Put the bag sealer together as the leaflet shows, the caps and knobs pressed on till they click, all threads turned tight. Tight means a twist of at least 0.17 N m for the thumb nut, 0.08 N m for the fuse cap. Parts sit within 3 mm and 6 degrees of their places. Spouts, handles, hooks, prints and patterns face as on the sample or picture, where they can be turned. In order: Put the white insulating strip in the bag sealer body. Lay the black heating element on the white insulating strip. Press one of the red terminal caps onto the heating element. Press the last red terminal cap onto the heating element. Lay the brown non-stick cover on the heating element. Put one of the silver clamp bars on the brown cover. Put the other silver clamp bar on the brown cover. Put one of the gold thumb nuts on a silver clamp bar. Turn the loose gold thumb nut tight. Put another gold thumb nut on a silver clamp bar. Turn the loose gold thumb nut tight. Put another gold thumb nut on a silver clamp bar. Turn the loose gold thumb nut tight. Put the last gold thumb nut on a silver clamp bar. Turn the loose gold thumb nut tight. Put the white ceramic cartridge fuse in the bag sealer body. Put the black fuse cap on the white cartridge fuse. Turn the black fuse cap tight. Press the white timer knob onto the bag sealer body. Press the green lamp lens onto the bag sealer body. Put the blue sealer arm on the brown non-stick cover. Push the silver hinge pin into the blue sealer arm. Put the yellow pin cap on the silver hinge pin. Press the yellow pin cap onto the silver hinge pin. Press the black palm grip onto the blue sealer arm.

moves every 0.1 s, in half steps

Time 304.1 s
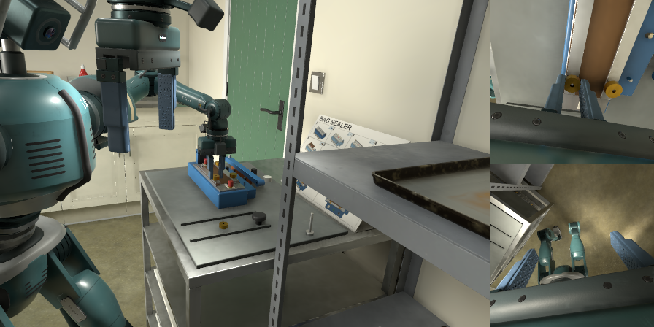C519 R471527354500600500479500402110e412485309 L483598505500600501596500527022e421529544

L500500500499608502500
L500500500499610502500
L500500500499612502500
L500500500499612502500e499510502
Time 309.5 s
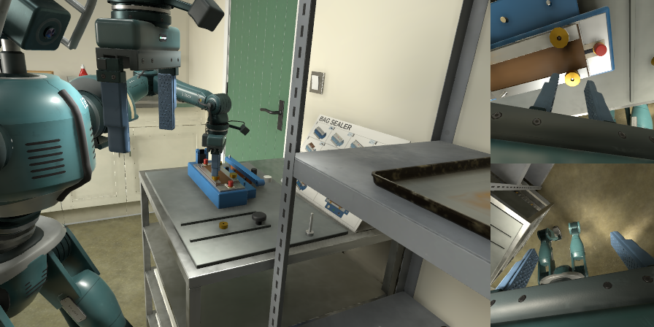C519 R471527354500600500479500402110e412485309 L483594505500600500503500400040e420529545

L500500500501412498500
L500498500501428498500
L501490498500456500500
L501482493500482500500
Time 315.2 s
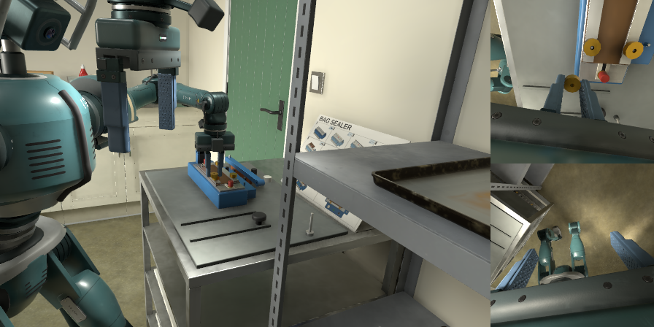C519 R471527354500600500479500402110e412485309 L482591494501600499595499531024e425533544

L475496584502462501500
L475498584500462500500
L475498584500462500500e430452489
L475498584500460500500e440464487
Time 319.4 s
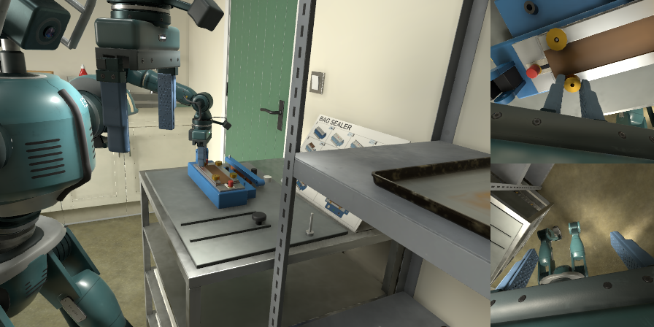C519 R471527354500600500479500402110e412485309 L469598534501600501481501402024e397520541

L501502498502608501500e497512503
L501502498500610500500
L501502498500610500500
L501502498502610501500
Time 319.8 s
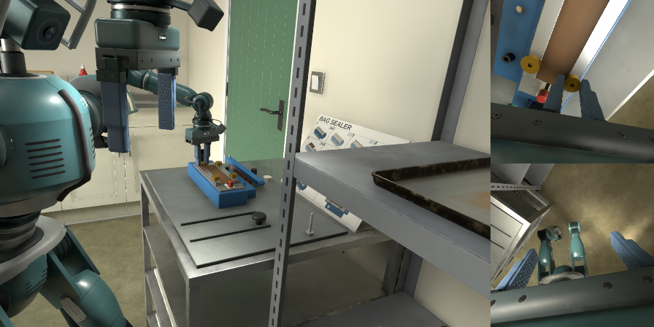C519 R471527354500600500479500402110e412485309 L469598535501600501417502445024e396521542

L501502498502610501500e500512503
L500502497502610501500
L500502497502610501500
L500502497500608503500
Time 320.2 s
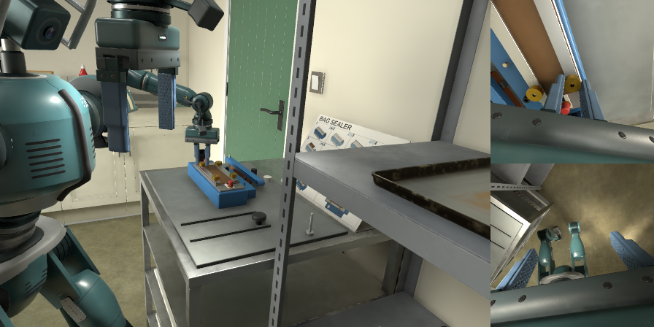C519 R471527354500600500479500402110e412485309 L469598535502600502402501522024e396523542

L500502497500610503500
L500502497500610503500e500512503
L500502497500610503500
L500502497502606501500
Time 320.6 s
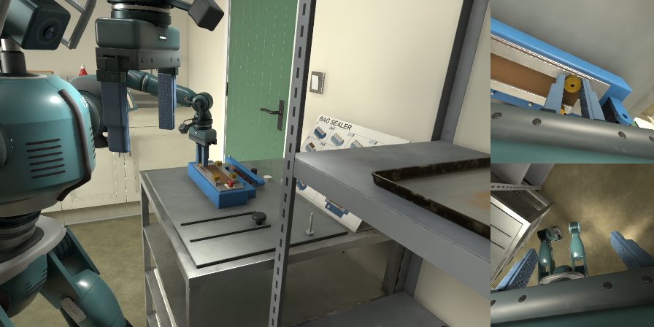C519 R471527354500600500479500402110e412485309 L469598535502600501448500585024e395524542

L500502497502586501500
L500502497502564501500
L500502497502536501500
hold
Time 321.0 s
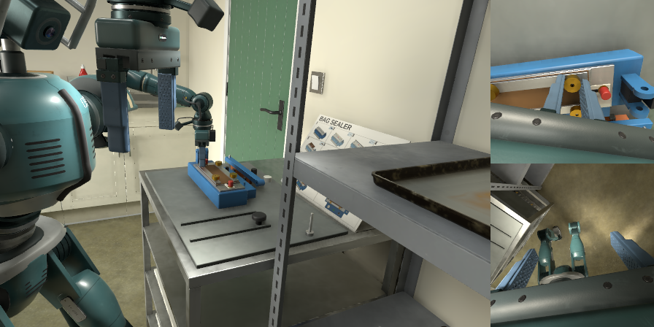C519 R471527354500600500479500402110e412485309 L469598535502600501493499600024e395524542

hold
L501502498500478500510
L501502498500452500507e502504501
L501502498500424500500
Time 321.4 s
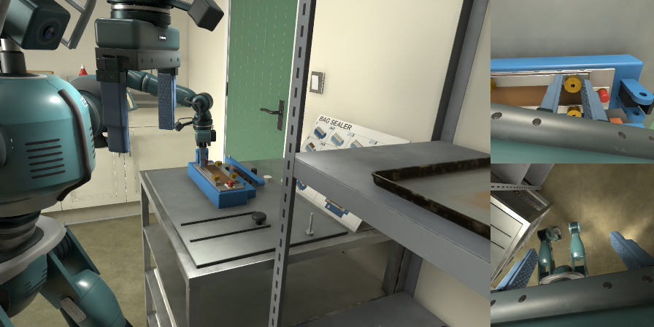C519 R471527354500600500479500402110e412485309 L470598534502600501477499597031e396524542

L500500500500402500500
L500498500498390499500e501494498
L500498500498388499500
L499500502498390499500e500500500
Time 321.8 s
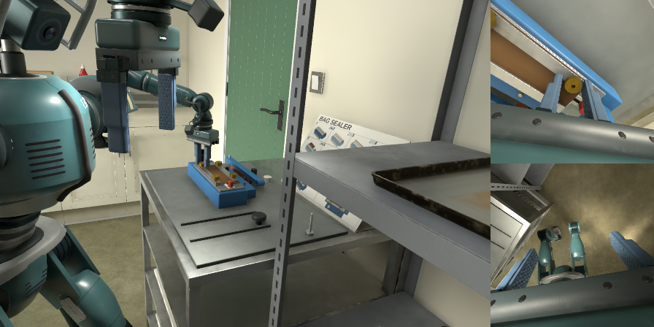C519 R471527354500600500479500402110e412485309 L470598534502600501415501553031e396523542

L499500502498390499500
L500500500498388499500
L500500500498388499500
L500500500498388499500e501496498
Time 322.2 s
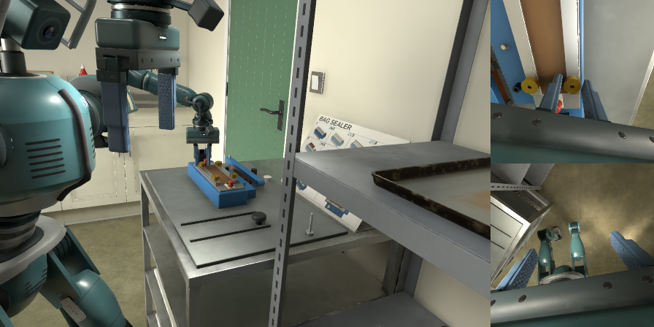C519 R471527354500600500479500402110e412484309 L469598534501600501401502484031e396522542

L500500500498388499500
L500500500500390500500
L500500500501388498500e501494498
L500500500500388497500
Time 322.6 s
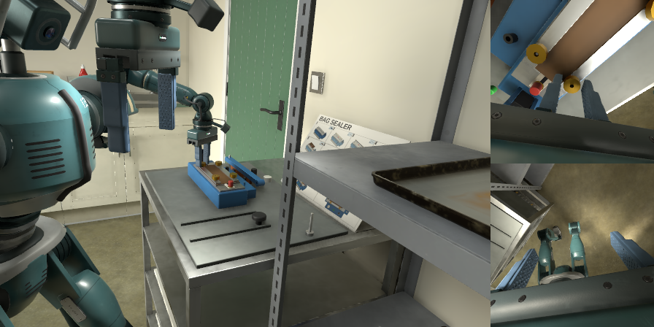C519 R471527354500600500479500402110e412485309 L469598534501600502455502411031e397521542

L500500500498390499500
L500500500498388499500e503494500
L500500500498388499500
L500500500498388499500
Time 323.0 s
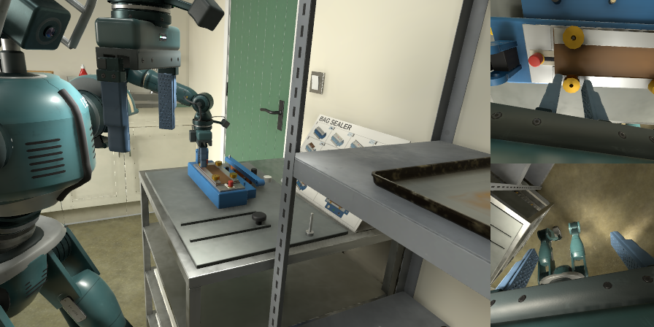C519 R471527354500600500479500402110e412484309 L469598534501600501535501406031e397519541

L500500500498388499500e501494498
L500500500498388499500
L500500500500388500500
L500500500500388500500e504494498
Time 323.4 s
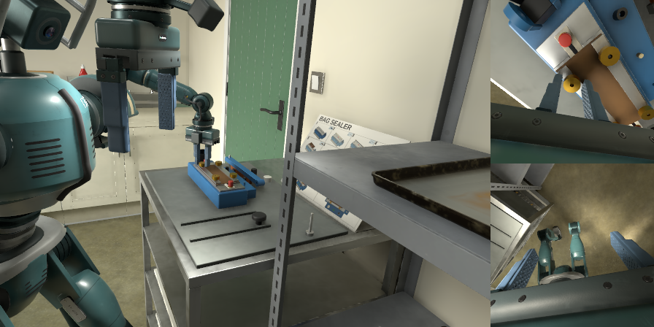C519 R471527354500600500479500402110e412484309 L469598534501600501593499463031e398517541

L500500500500388497500
L500500500500390497500
L500500500498388499500
L500500500498388499500e504494498
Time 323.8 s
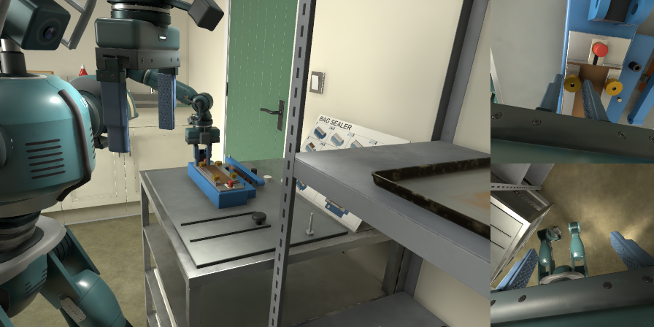C519 R471527354500600500479500402110e412485309 L469598534501600501590498544031e399515540

L502498501498392499500
L500500500498412499500
L500500500500440500488
L500500500500490500500
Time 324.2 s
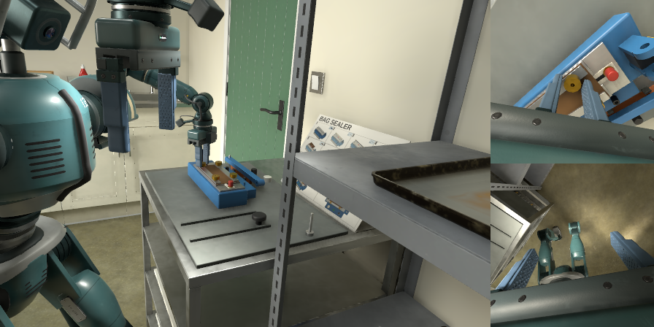C519 R471527354500600500479500402110e412485309 L469598534501600501546498589030e399513540

L500500500500536500500
L500500500500576500500e495514503
L500500500502600501500
L500500500502608501493
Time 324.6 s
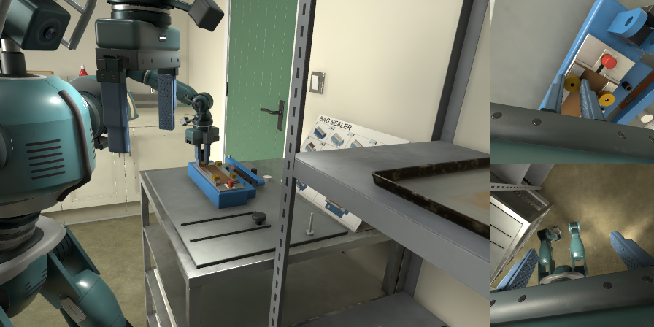C519 R471527354500600500479500402110e412485309 L469598534502600501581498558023e398515540

L500500500502612501504
L502500501502614501500e496514505
L502500501502612501500
L502500501502612501500
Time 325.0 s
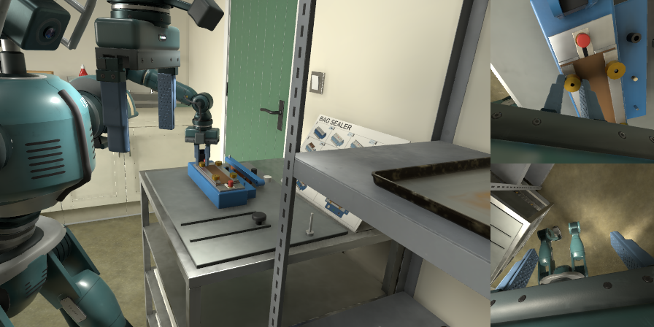C519 R471527354500600500479500402110e412485309 L469598534501600501598499479023e398517541

L502500501502614501500
L502500501502612501500e497512503
L501500498502612501500
L501500498502612501500
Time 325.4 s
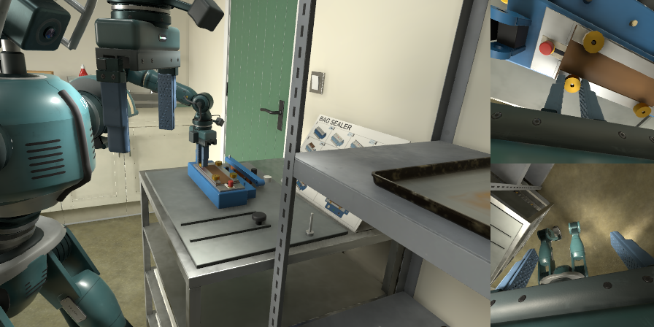C519 R471527354500600500479500402110e412485309 L469598534501600501550500414022e397519541

L501500498502614501500
L501500498502614501500e497512503
L501500498502612501500
L501500498502614501500
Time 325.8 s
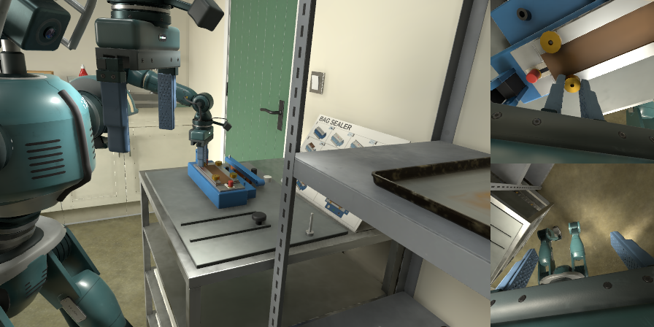C519 R471527354500600500479500402110e412485309 L469598534501600501469502405022e397521542

L501500498502614501500
L501500498502612501500e497510503
L501500498500612500500
L501502498500612500500
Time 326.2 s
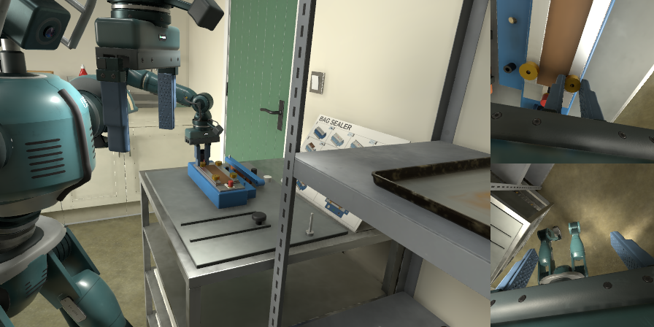C519 R471527354500600500479500402110e412484309 L469598535502600502409502459022e396522542

L501502498502612501500
L501502498500610503500e500510503
L501502498500612503500
L501502498502612501500
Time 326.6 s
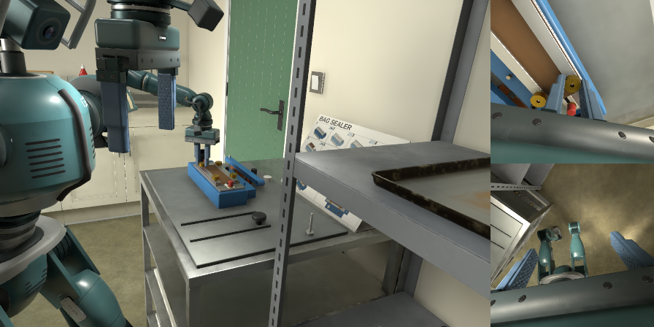C519 R471527354500600500479500402110e412484309 L469598535502600501409501541022e396523542

L501502498502612501500e499508502
L501502498502612501500
L501502498502608501500
L501500498502588501500
